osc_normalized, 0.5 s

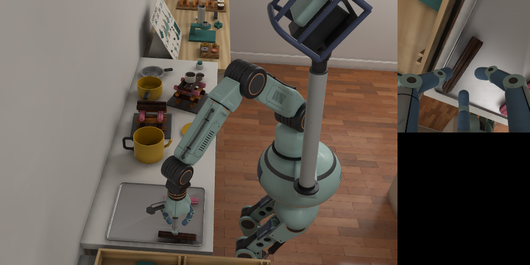R 326 443 914, -1 0 -100, 12 -99 0, 39, tips 0 -27 146, 23 14 146, -24 14 147. Base. Camera 134 1317 2036, 12 -77 -63, -98 -19 5

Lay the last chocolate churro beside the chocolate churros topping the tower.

[-0.009, -0.004, -0.185, -0.001, 0.000, -0.014, 0.45, 0.000, 0.000, 0.000, 0.000, 0.000, 0.000, 0.000, 0.000, 0.000, 0.000, 0.000, 0.000]
